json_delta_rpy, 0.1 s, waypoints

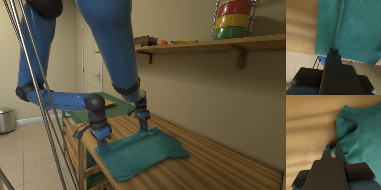R 545 118 17, 18 -10 -98, -1 -99 10, 18. L 237 39 27, 17 0 -99, 0 -100 0, 4. Base. Camera 6 -446 397, 65 73 -21, 75 -65 8

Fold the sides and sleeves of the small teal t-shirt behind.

{"right": {"position": {"x": -1.1, "y": -4.3, "z": 0.0}, "rotation": {"roll": 0.2, "pitch": 0.2, "yaw": 0.0}, "grip": 0.11}, "left": {"position": {"x": -0.1, "y": -0.7, "z": -0.8}, "grip": 0.06}, "base": {"forward": 0.2, "left": 0.0, "turn_left": 0.0}}
